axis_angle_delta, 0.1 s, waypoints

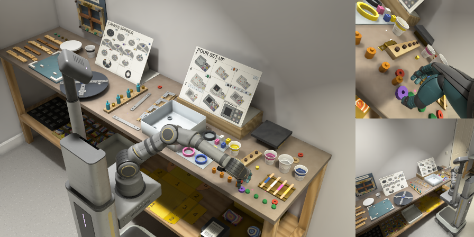R 334 -449 894, 0 0 -100, 100 0 0, 41, tips 13 13 104, 20 66 105, 5 66 105. Base. Camera -819 -1079 2248, 60 52 -61, 66 -75 -1

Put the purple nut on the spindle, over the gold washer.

position: -0.3 0.1 -2.7; gripper: 4.1; thumb: 0.0 0.0 0.0; index: 0.0 0.0 0.0; middle: 0.0 -0.1 0.0
base: 0.0 -0.1 0.0
